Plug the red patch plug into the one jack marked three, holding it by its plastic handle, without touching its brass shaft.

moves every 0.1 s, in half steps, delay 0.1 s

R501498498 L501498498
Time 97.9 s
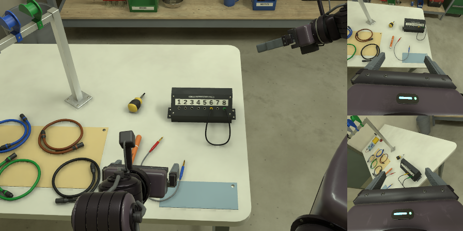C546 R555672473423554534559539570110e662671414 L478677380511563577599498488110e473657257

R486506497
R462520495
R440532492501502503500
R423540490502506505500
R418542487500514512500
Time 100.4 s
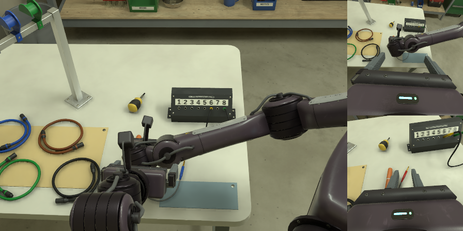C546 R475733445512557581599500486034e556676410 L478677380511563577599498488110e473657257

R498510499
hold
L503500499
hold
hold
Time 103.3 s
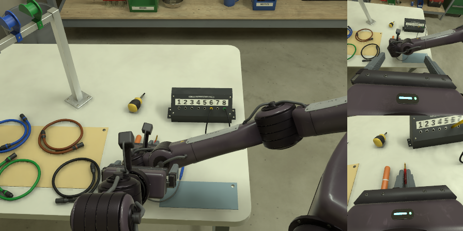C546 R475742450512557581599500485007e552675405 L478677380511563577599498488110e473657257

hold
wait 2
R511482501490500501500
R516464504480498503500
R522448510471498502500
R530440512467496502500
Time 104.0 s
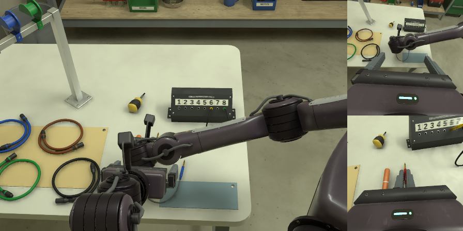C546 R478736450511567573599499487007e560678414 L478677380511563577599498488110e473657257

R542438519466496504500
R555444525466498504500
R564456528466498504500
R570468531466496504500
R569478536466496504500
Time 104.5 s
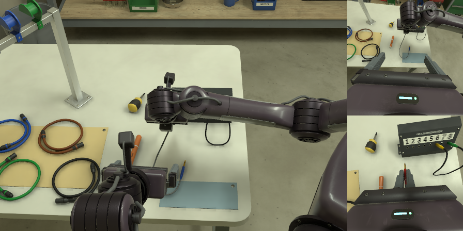C546 R492723457505588548600499491007e577689417 L478677380511563577599498488110e473656257

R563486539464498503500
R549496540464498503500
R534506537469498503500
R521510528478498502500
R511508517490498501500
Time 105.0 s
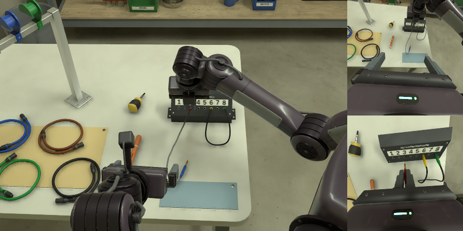C546 R503722467502598519600500494007e576692410 L478677380511563577599498488110e473656257

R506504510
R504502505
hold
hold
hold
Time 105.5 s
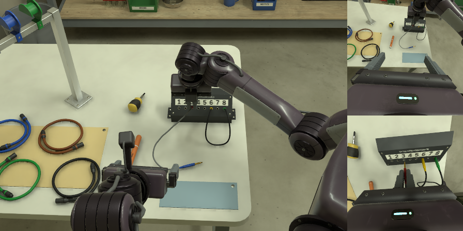C546 R504723469501598518600500494007e576692410 L478677380511563577599498488110e473656257

hold
hold
hold
hold
hold
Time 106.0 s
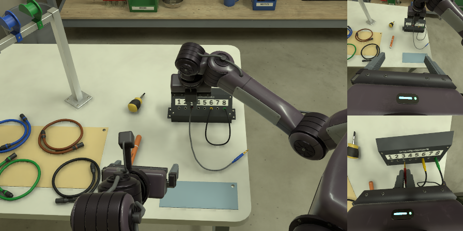C546 R504723469501598518600500494007e576692410 L478677380511563577599498488110e473656257

hold
hold
R501500503493500501500
R499502506488500500500
R499504506
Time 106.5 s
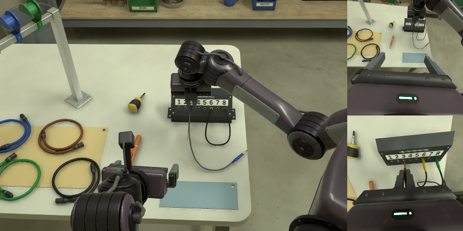C546 R503724469501599514600500494007e573691411 L478677380511563577599498488110e473656257

R503506506
R505506507
R505506507
R504504505
hold
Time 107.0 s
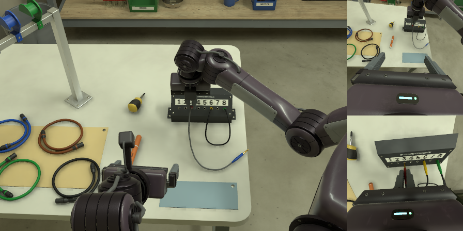C546 R504726471501599513600499494007e573690411 L478677380511563577599498488110e473656257

hold
R502498501
hold
R502502505
R504508509502500501500
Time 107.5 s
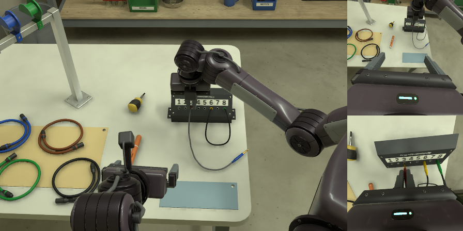C546 R504726471501599513600499494007e573690412 L478677380511563577599498488110e473656257

R505510512
R505514516
R504516518503500499500
R505518521
R504520523 L502500505
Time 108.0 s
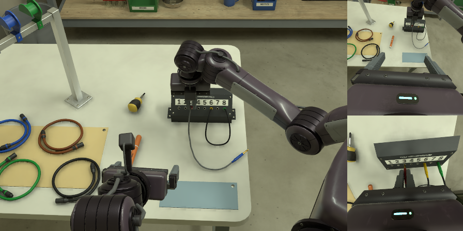C546 R504727472502599513600499494007e573689413 L478677379511563577599498488110e473657257

R504520523
hold
hold
hold
hold
R505520523
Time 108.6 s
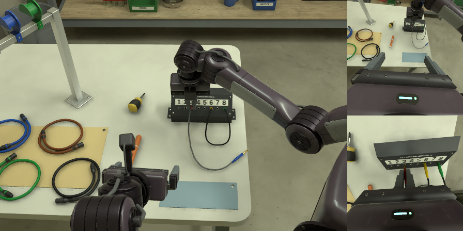C546 R504727472502599512600499495007e573689414 L479677379511563577599498488110e473657258

hold
hold
R503512511508502502500
R502504501511502501500
R503500499509500500500
R504496497
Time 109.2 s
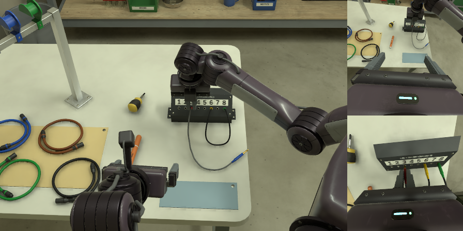C546 R504728473502599516600499494007e575691413 L478677381511563577599498488110e473657258

R504496500 L504498493
R502500501504500502500 L505498496
R503502504
R503506506503500499500
R503510511 L502500501
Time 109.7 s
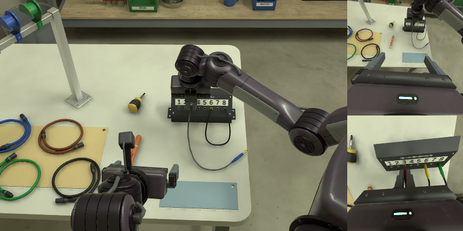C546 R504729473502598518600499494007e576691413 L478677380511563577599498488110e473656257

R504512514502500501500 L503500504
R503514515 L503500504
R503514515
hold
hold
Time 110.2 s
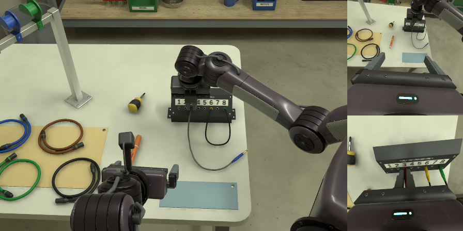C546 R504730474502598518600499494007e575690414 L478677380511563577599498488110e473657257

hold
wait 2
R504500502500500500500
R503496499
R502496496
hold
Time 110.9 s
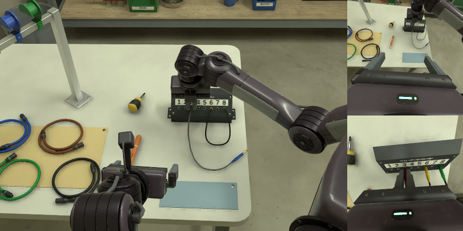C546 R504730474502598518600499494007e576690414 L478677380511563577599498488110e473657257

hold
L504498497
R504496497
hold
hold
R503496499498500499517
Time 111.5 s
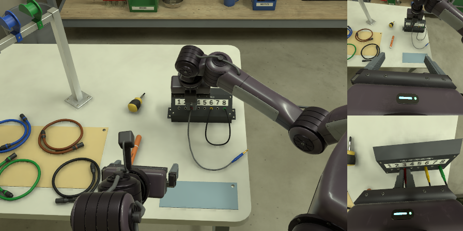C546 R504730474502598518600499494007e576691413 L478677380511563577599498488110e473656257

R503498499
hold
R503496499
R502488501
R502478501
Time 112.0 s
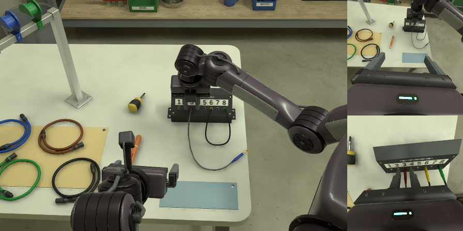C546 R504729474502598517600499494024e575690414 L478677380511563577599498488110e473656257

R503462499
R502448496
R501436489 L504498497
R501430482
R502434480
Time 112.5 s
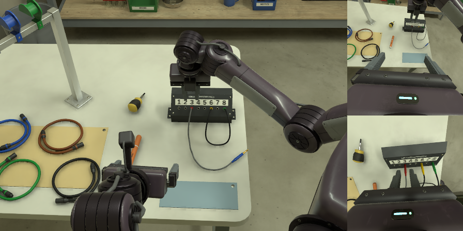C546 R503714472502598518600499494024e571688413 L478677380511563577599498488110e473656257

R502444480e490492501
R501456485
R503468490
R503484495
hold
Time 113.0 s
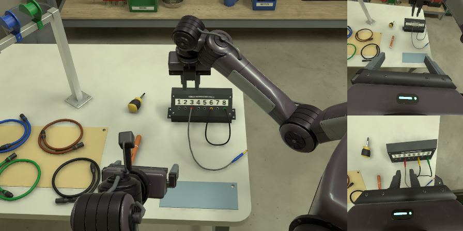C546 R503704469502598517600499494024e570687412 L478677380511563577599498488110e473656257

hold
hold
L503498499
hold
hold
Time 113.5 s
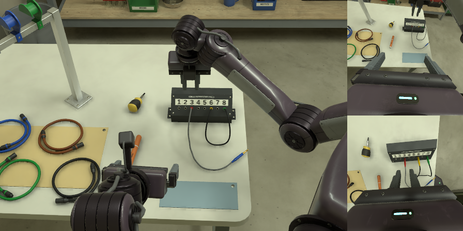C546 R503704469502598517600499494024e569687412 L478677380511563577599498488110e473656257

hold
hold
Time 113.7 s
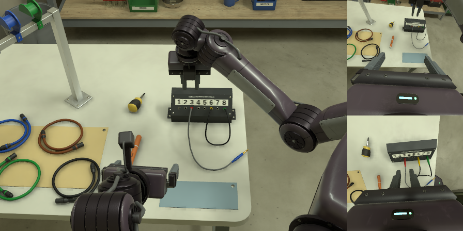C546 R503704469502598517600499494024e569687412 L478677380511563577599498488110e473656257

hold
R503498499
done
